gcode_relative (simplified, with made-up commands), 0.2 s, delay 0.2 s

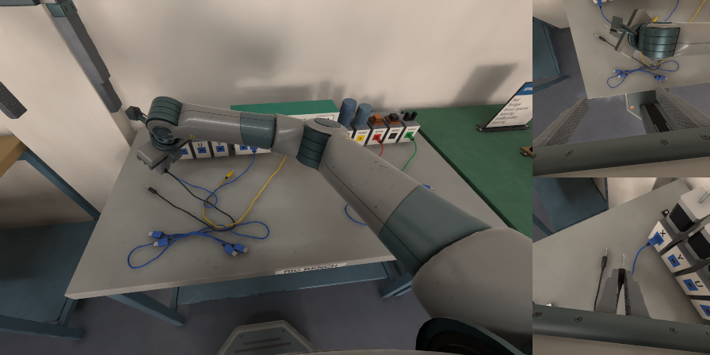R 628 259 106, 31 40 -86, 79 -61 0, 12. L 456 258 422, 0 0 -100, 0 -100 0, 128. Base. Camera 133 -6 591, 65 -8 -75, -12 -99 0

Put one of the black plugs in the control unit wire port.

T1 G91 G1 X-13.1 Y-23.0 Z19.4 A0.0 B0.0 C-2.4 S0.0
